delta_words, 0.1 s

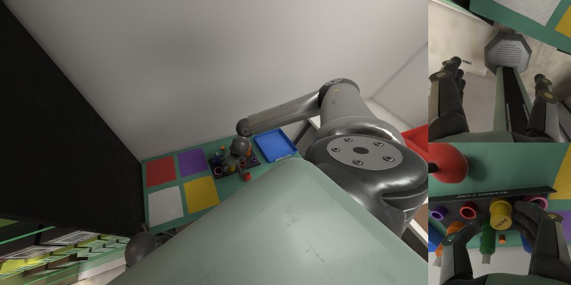R 92 744 380, -4 99 15, -95 0 -31, 56, tips 0 -37 145, 23 35 146, 0 36 146, -23 35 146. L -184 704 3, 0 100 0, 83 0 55, 126, tips 0 76 145, 23 -74 147, 0 -74 147, -23 -74 147. Base. Camera 806, 0 82 58, 100 0 0

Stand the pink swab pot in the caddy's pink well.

R up 3 open 1t500500500i500500500m500500500r500500500 L tipaway 0
